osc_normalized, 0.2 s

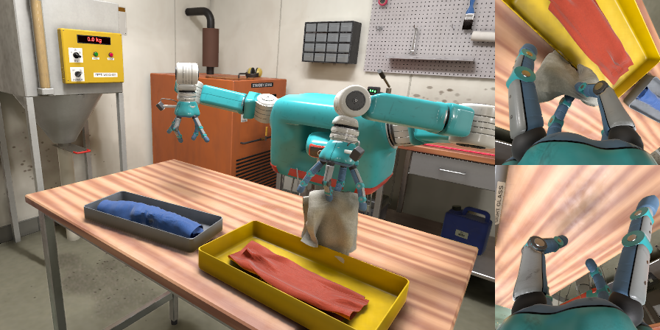R 419 -337 184, 0 0 -100, -100 -2 0, 42, tips 0 -28 123, 93 0 112, 0 28 123, -92 0 112. L 530 253 164, 25 0 -97, 97 -1 25, 0, tips 0 3 120, 75 0 122, 0 -10 120, -76 0 122. Base. Camera 1237 571 450, -75 -59 -28, -63 78 4

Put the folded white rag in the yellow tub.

[0.000, 0.000, 0.000, 0.000, 0.000, 0.000, 0.33, 0.000, 0.000, 0.000, 0.000, 0.000, 0.000, 0.000, 0.000, 0.000, 0.000, 0.000, 0.000, 0.163, -0.001, -0.103, -0.001, -0.021, 0.000, 1.00, 0.000, 0.000, 0.000, 0.000, 0.000, 0.000, 0.000, 0.000, 0.000, 0.000, 0.000, 0.000, 0.000, 0.000, 0.000]
